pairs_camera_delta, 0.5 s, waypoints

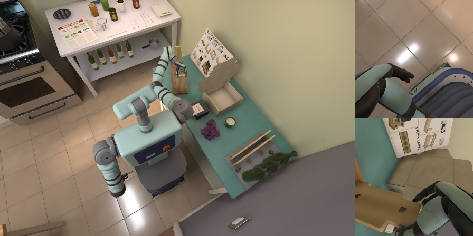R 36 -323 1300, 5 94 34, 99 -7 7, 37, tips 12 5 105, 13 72 106, 6 38 53. L -423 493 1484, 59 -17 79, 59 -58 -56, 81, tips 13 10 103, 18 -89 104, 3 -90 105. Base. Camera 2036, 4 -43 -90

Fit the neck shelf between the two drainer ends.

R: position x=+0 y=-8 z=-7 grip=+9 thumb thumb_x=+0 thumb_y=-5 thumb_z=+0 index index_x=+0 index_y=+7 index_z=+0 middle middle_x=+0 middle_y=-1 middle_z=+9 | L: position x=+0 y=+0 z=+0 thumb thumb_x=+0 thumb_y=+0 thumb_z=+0 index index_x=+0 index_y=+0 index_z=+0 middle middle_x=+0 middle_y=+0 middle_z=+0 | base forward=+0 left=+0 turn_left=+0.0
